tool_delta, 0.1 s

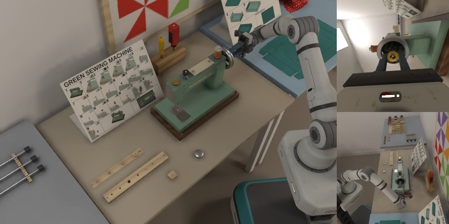R 290 1103 1186, -75 0 -66, 1 100 -1, 32. Base. Camera 2079, 0 79 61, 100 0 0

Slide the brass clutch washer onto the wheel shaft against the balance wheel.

R500500505500500500469 B500500500
